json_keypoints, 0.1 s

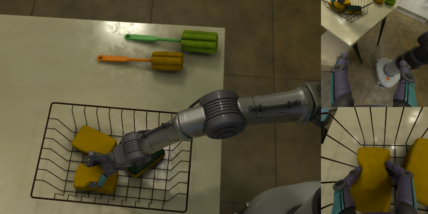R 486 -466 39, 58 -36 -73, -59 -80 -8, 40, tips 0 -28 96, 8 23 97, -8 23 98. L 298 56 171, -20 -77 -61, -97 22 4, 83, tips 0 50 96, 8 -49 97, -8 -49 97. Camera 577 -69 1176, -27 -34 -90, -76 65 -1
{"right": {"points": [416.5, -423.3, 126.3, 504.1, -442.2, 41.1, 468.9, -490.0, 36.4], "thumb": [0.0, -28.1, 96.3], "index": [7.6, 22.6, 97.3], "middle": [-7.6, 23.0, 97.8]}, "left": {"points": [322.1, 148.0, 244.6, 248.1, 67.4, 173.2, 348.7, 44.7, 169.2], "thumb": [0.0, 50.0, 96.0], "index": [7.6, -49.4, 96.7], "middle": [-7.6, -49.4, 96.7]}}

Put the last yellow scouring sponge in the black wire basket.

{"right": {"points": [416.8, -423.3, 127.8, 509.5, -435.2, 43.3, 464.0, -497.1, 37.2], "thumb": [0.0, -39.1, 97.9], "index": [7.6, 38.2, 98.3], "middle": [-7.6, 37.7, 98.3]}, "left": {"points": [322.0, 147.9, 244.7, 248.1, 67.3, 173.2, 348.7, 44.6, 169.2]}}
